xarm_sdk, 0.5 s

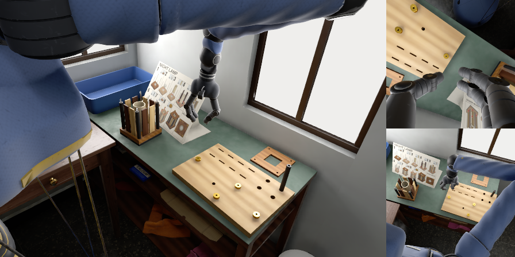R 667 -174 1003, -1 7 -100, -26 96 7, 28, tips 0 -26 176, 15 25 178, -15 25 178. Camera -178 -670 1611, 70 44 -56, 56 -83 5
arm.set_servo_cartesian([666.9, -173.8, 1002.9, 175.8, 0.5, -165.2])
arm.set_gripper_position(156)
arm.move_thumb(0.0, -25.6, 176.4)
arm.move_index(15.2, 24.9, 177.5)
arm.move_middle(-15.2, 24.8, 177.5)

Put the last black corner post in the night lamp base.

arm.set_servo_cartesian([682.0, -331.6, 992.2, 176.5, 0.4, -174.0])
arm.set_gripper_position(160)
arm.move_thumb(0.0, -25.2, 176.3)
arm.move_index(15.2, 25.7, 177.4)
arm.move_middle(-15.2, 24.7, 177.6)
